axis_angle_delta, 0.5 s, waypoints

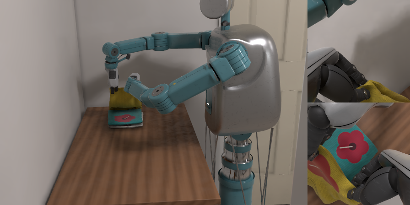R 606 -207 172, 14 -68 -72, -5 72 -69, 1, tips 16 35 125, 22 51 125, 5 52 125. L 498 -215 175, 12 -68 -72, -6 72 -69, 2, tips 14 -31 124, 21 -48 125, 4 -49 126. Base. Camera 273 1538 683, 7 -95 -32, -100 -6 -3

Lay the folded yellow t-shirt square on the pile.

right position: -0.8 6.8 -2.2; rotation: 0.45 0.75 -0.48 2.2; gripper: 0.0; thumb: 0.3 3.1 -1.4; index: -0.3 -1.8 -0.8; middle: 0.0 -0.8 -0.4
left position: -0.7 6.9 -2.5; rotation: -0.17 0.67 -0.72 3.1; gripper: 0.0; thumb: 0.4 -3.0 -1.2; index: -0.3 1.9 -1.0; middle: 0.1 1.2 -0.7
base: 0.0 0.0 0.0
